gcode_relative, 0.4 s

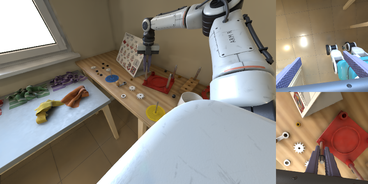R 494 -522 133, 0 0 -100, -73 -68 0, 15. L 257 270 308, 0 0 -100, 0 -100 0, 128. Base. Head -46 43. Camera 128 -59 465, 51 -52 -68, -72 -70 0

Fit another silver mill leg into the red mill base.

T1 G91 G1 X0.2 Y-0.1 Z-6.4 A0.0 B0.0 C0.0 S0.0
